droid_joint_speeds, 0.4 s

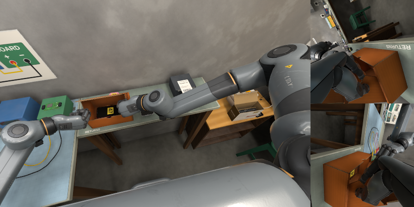R joints 71 55 -105 117 -20 -22 26, 488 50 111, 79 20 -57, -33 94 -12, 0, tips 17 33 123, 24 50 124, 6 45 64, -14 43 57. L joints -17 47 -2 109 -76 49 21, 482 224 117, 89 -25 -38, 36 91 23, 0, tips 18 -34 123, 24 -51 124, 6 -45 63, -14 -43 56. Torso joints 729. Base. Head -12 55. Camera 119 -14 620, 56 -11 -82, -20 -98 0

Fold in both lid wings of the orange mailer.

[0.00, 0.00, 0.00, 0.00, 0.00, 0.00, 0.00, 1.00, 0.000, -0.038, 0.011, 0.002, 0.037, 0.016, 0.000, 0.000, 0.000, 0.000, 0.000, 0.000, -0.01, 0.00, 0.01, 0.01, 0.00, 0.00, 0.00, 1.00, 0.000, 0.000, 0.000, 0.000, 0.000, 0.000, 0.000, 0.000, 0.000, 0.000, 0.000, 0.000, 0.000, 0.000, 0.000, 0.000, 0.00, 0.00]
